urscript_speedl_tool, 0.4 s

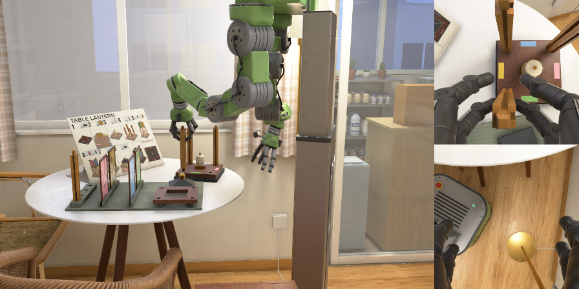R 202 528 2017, -34 94 -8, -23 0 97, 126, tips 18 -74 147, 18 74 147, -18 74 147, -18 -74 147. L -142 376 1925, 6 91 41, 98 3 -21, 31, tips 18 23 147, 18 -23 147, -18 -18 146, -18 16 146. Base. Camera 1295, 0 21 98, 100 0 0

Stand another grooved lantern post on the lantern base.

speedl(in_tool([0.000, 0.000, 0.000, 0.00, 0.00, 0.00]), a=5) # right
rq_move(0) # right
set_thumb([0.000, 0.000, 0.000]) # right
set_index([0.000, 0.000, 0.000]) # right
set_middle([0.000, 0.000, 0.000]) # right
set_ring([0.000, 0.000, 0.000]) # right
speedl(in_tool([-0.013, 0.001, 0.029, 0.01, -0.02, 0.00]), a=5) # left
rq_move(193) # left
set_thumb([0.000, 0.000, 0.000]) # left
set_index([0.000, 0.000, 0.000]) # left
set_middle([0.000, 0.000, 0.000]) # left
set_ring([0.000, 0.000, 0.000]) # left
set_base([0.000, 0.000, 0.000])
